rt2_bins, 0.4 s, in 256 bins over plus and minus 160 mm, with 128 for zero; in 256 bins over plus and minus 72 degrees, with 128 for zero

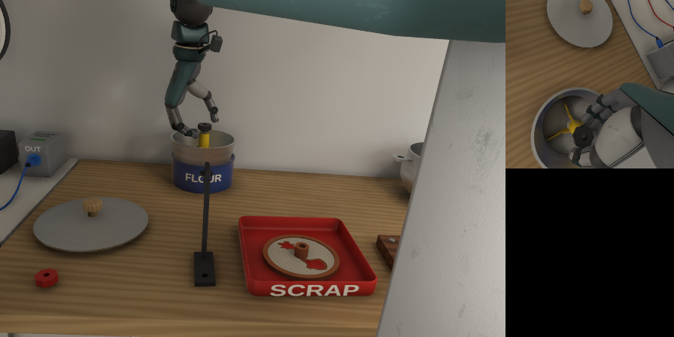R 631 45 133, 2 -60 -80, 5 80 -59, 37, tips 15 21 124, 24 73 125, 7 72 125. Camera -205 274 384, 86 -36 -37, -36 -93 9

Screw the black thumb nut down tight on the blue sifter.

0 126 127 128 127 132 218 181 128 130 128 128 125 128 128 124 128
